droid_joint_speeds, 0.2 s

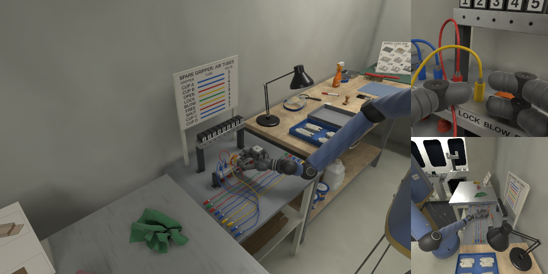R joints 46 41 -102 96 53 -23 140, 839 -125 115, 94 34 -7, 34 -94 3, 15, tips 0 -19 159, 15 18 160, -15 18 160. Torso joints 937. Base. Camera 175 685 941, 63 -55 -54, -69 -72 -7

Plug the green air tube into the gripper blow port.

[0.25, 0.48, -0.18, 0.56, -0.47, -0.24, -0.13, 0.90, 0.000, 0.000, 0.000, 0.000, 0.000, 0.000, 0.000, 0.000, 0.000, -0.001, 0.000, 0.000, 0.00]
